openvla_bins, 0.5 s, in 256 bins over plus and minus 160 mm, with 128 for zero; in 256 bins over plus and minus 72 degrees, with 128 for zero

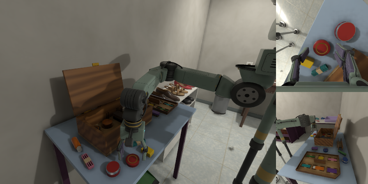R -22 252 517, -3 93 36, -99 -8 12, 79. Base. Camera 456, 3 -93 -36

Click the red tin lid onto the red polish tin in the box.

128 138 132 128 128 128 100 128 128 128
